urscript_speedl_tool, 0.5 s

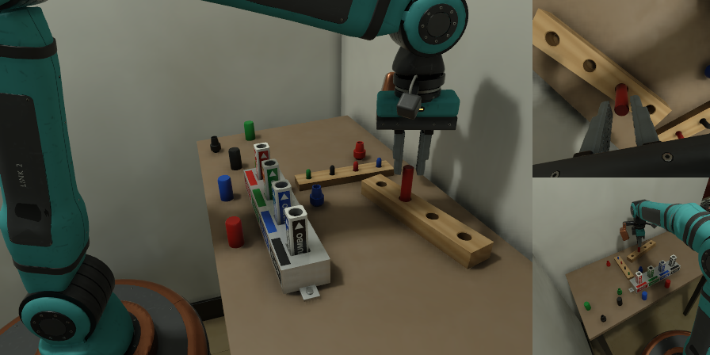R 207 308 544, 0 100 0, -97 0 23, 24. Camera 402, -4 49 87, 100 9 0

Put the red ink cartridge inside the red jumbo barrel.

speedl(in_tool([-0.001, 0.002, -0.035, 0.00, 0.00, 0.00]), a=5)
rq_move(222)
